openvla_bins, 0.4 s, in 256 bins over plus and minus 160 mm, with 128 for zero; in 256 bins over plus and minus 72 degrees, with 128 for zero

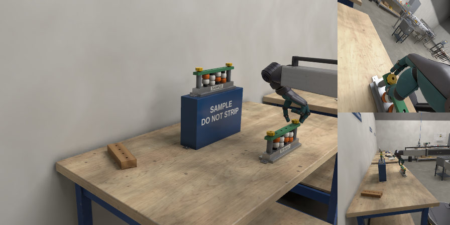R 539 29 1403, 1 96 28, 99 4 -15, 38, tips 15 21 122, 24 74 123, 7 74 123, -8 30 72, -18 31 64. Base. Camera 526, 0 -96 -27

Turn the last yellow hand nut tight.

127 129 127 127 57 108 105 128 128 128 128 128 128 128 128 128 128 128 132 128 129 130 128 128 128
